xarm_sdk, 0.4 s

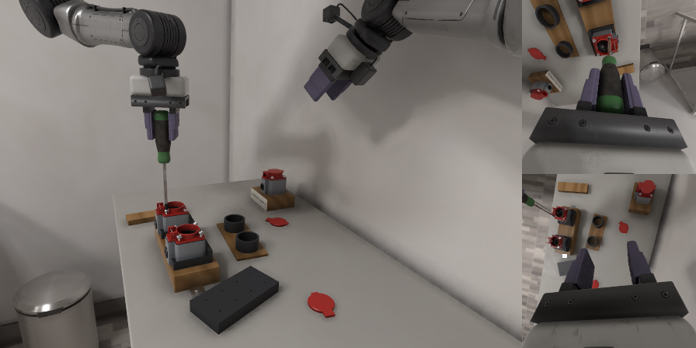R 294 -175 346, 29 60 -74, 91 -42 1, 50. L 171 104 254, 2 1 -100, -38 93 0, 29. Base. Camera -353 -271 372, 91 30 -30, 33 -94 4
right.set_servo_cartesian([293.7, -175.1, 345.7, 179.6, -41.9, 65.3])
right.set_gripper_position(450)
left.set_servo_cartesian([171.4, 104.3, 254.3, 179.8, 1.6, -157.7])
left.set_gripper_position(260)
base.move(0.0, 0.0, 0.0)

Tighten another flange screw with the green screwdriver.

right.set_servo_cartesian([293.6, -175.7, 345.9, 179.6, -41.9, 65.3])
left.set_servo_cartesian([170.8, 103.2, 250.2, 180.1, 1.7, -215.0])
left.set_gripper_position(0)
base.move(-0.1, -0.2, 0.0)
